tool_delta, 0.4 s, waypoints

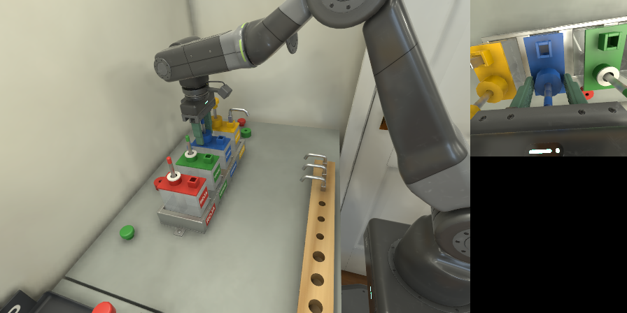R -116 378 606, 1 100 0, -35 0 -94, 49. Base. Camera 516, -4 61 79, 100 7 0

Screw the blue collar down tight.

R500500500500500397500 B500500500
